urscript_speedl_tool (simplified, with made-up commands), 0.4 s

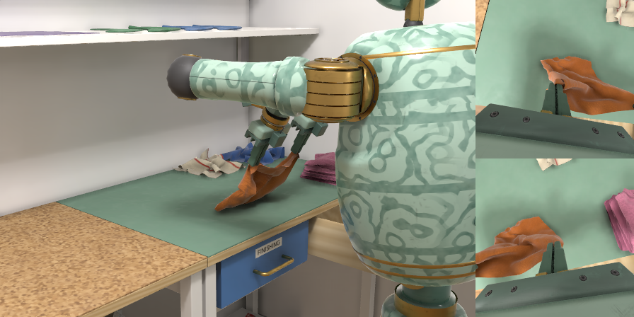R 165 361 1564, -36 87 33, 68 0 73, 2. L 43 362 1429, -35 88 33, 68 0 73, 2. Base. Camera 1312, 0 24 97, 100 0 0

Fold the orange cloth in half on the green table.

right: speedl(in_tool([0.027, -0.048, -0.106, 0.04, -0.03, -0.06]), a=5)
right: rq_move(255)
left: speedl(in_tool([0.005, -0.054, -0.109, 0.04, -0.03, -0.06]), a=5)
left: rq_move(255)
set_base([0.000, 0.000, 0.000])
